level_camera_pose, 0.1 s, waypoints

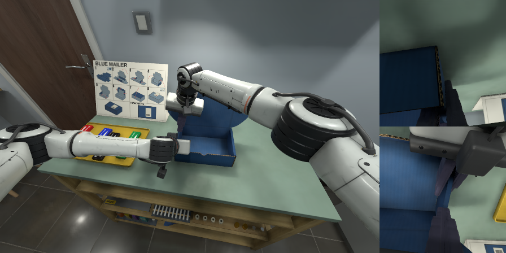R -42 408 440, -17 97 17, -98 -18 9, 0. L -50 470 412, 9 70 71, -99 0 12, 9. Base. Head 10 42. Camera 1317, 0 67 74, 100 0 0
R490602360483597517402482509000 L487618353509570571401500512009 B500500500 E500500

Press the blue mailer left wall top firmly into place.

R490603360485597517402483509005 L487618353508570571401500512008 E501499
